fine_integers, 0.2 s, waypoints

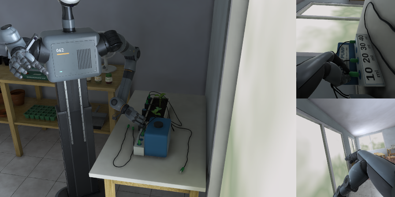R 504 -207 636, 72 51 -47, 69 -58 44, 96, tips 17 -13 122, 29 106 123, 6 107 125, -18 107 121. L 187 360 101, 31 75 -59, -94 16 -29, 0, tips 17 -35 124, 24 -56 125, 6 -44 75, -13 -41 67. Base. Camera 1576 -243 997, -82 37 -43, 41 91 1
50442,-20654,63643,-22441,-14218,-15872,9600,1684,-1268,12194,2906,10595,12350,560,10699,12461,-1797,10678,12108,18685,36042,10146,-15653,15955,4511,0,1675,-3548,12398,2431,-5639,12531,560,-4397,7511,-1313,-4054,6686,0,0,0

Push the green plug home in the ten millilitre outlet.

50429,-20676,63647,-22442,-14214,-15870,9600,1682,-1267,12195,2905,10593,12351,560,10697,12462,-1797,10676,12109,18637,36033,10110,-15616,15958,4534,1,1675,-4143,12351,2331,-5086,12484,560,-4400,7525,-1336,-4053,6699,3,0,-1
